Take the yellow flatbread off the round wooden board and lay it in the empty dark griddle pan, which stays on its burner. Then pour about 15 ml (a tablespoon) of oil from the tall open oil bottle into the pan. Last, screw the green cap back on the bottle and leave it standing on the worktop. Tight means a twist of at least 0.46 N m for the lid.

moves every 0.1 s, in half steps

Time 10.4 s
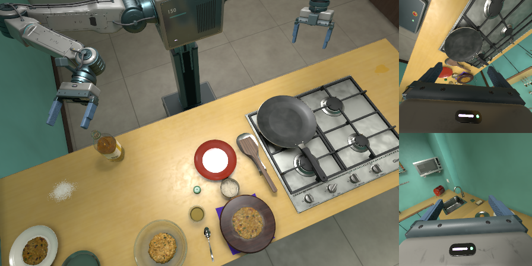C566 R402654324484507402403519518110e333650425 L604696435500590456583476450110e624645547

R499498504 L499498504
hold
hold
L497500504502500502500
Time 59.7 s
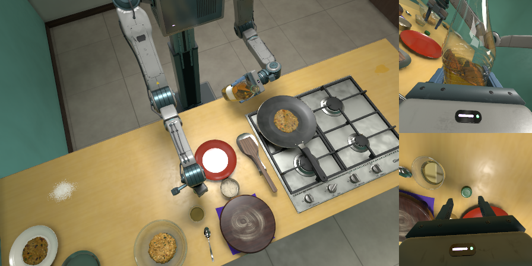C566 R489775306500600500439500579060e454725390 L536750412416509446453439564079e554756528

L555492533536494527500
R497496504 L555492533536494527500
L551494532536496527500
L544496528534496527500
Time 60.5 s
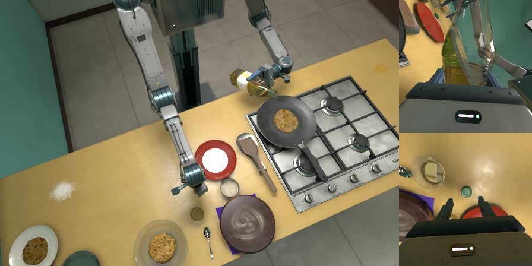C566 R489775306500600500439500579060e454725390 L551750421416505445474409531079e571748539

L494504511527500521500
L492504509523500519500
L493502507517500515500
L495500505512500510500
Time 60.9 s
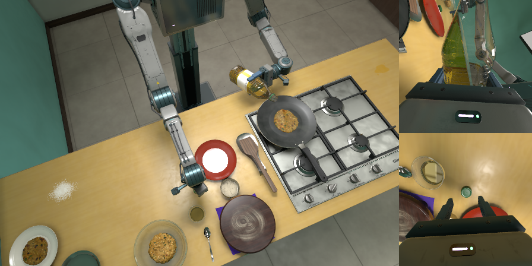C566 R489775306500600500439500579060e454725390 L550752422416503445485403518079e570748540

hold
hold
hold
hold
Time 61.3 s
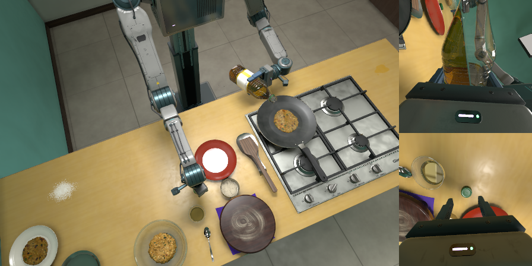C566 R489775306500600500439500579060e454725390 L550752423416502446487402516079e570749540

hold
L496494501
L494494501
hold
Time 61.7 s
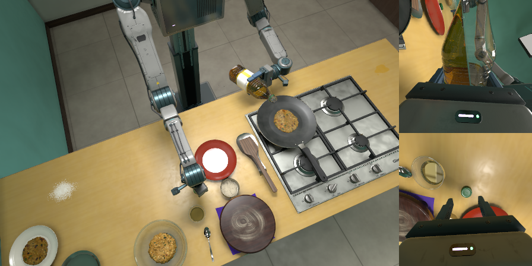C566 R489775306500600500439500579060e454725390 L550752422416502446487402516079e570749540

hold
hold
hold
L497494504502500502500
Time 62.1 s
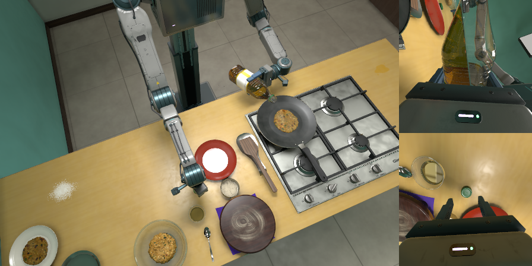C566 R489775306500600500439500579060e454725390 L550752422416502446487402516079e569749539

hold
hold
hold
hold
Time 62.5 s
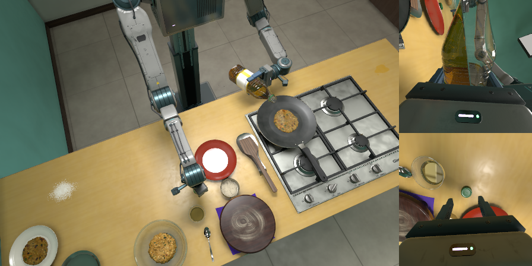C566 R489775306500600500439500579060e454725390 L550752423416502446488402516079e569749540

hold
hold
hold
hold
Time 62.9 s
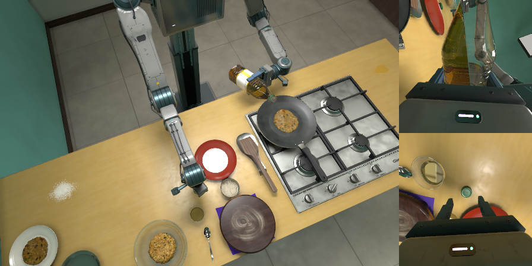C566 R489775306500600500439500579060e454725390 L550752423416502446488402516079e569749540

L498486502507500505500
L497478504511500508500
L495472503514500511500
L495474503512500510500
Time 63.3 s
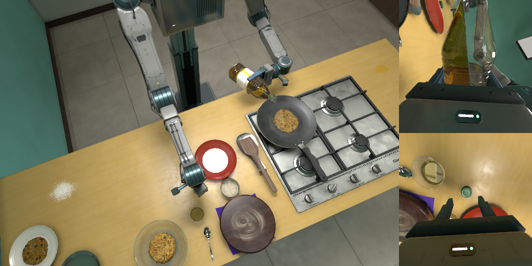C566 R489775306500600500439500579060e454725390 L550750423416502446490401512079e570748540

L498480502509500508500
L498488502505500505500
L498492502
L498496502500500500500
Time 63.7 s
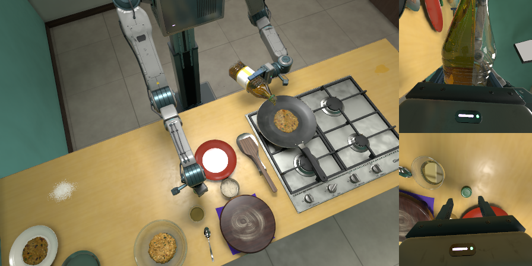C566 R489775306500600500439500579060e454725390 L550748423416501446494400507079e571748540

L498508502491500494500
L498520502484500487500
L498520500479500482500
L500512500479500482500
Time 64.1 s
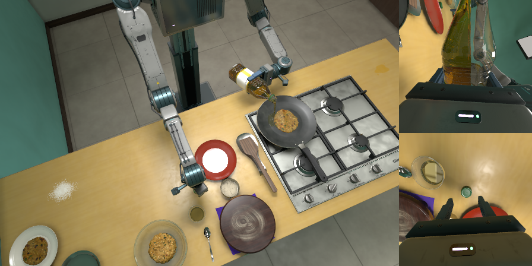C566 R489775306500600500439500579060e454725390 L550751423416502446488402515079e570749540

L500502500486500487500
L500496500493500495500
L498494502
hold
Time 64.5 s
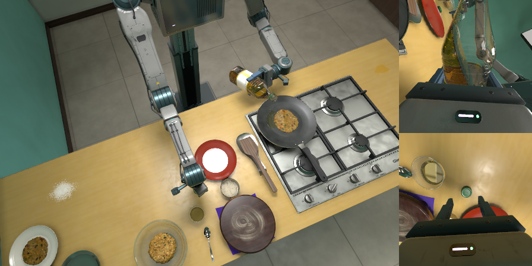C566 R489775306500600500439500579060e454725390 L550752422416503446482404522079e570749539

hold
hold
hold
hold
